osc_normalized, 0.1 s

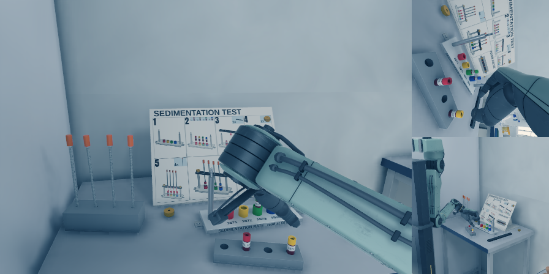R 434 -66 95, -11 -63 -77, 95 -29 9, 18, tips 19 30 148, 20 83 150, 8 52 89, -13 48 79. Base. Camera 57 292 394, 88 -39 -27, -40 -92 2

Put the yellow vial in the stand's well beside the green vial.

[-0.044, 0.016, -0.025, -0.008, 0.001, -0.035, 0.68, 0.000, 0.000, 0.000, 0.000, 0.000, 0.000, 0.000, 0.000, 0.000, 0.000, 0.000, 0.000, 0.000, 0.000, 0.000]
